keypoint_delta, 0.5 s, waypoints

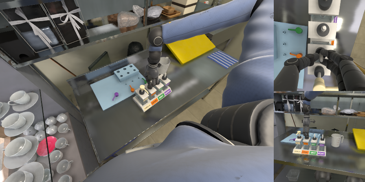R 100 624 533, 0 100 0, 61 1 -79, 1, tips 0 -11 173, 15 12 176, -15 12 175. Head -24 53. Camera 807, 0 80 59, 100 0 0

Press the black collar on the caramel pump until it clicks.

R500510499502500497496500504t500506499i500495499m500496498 E500500
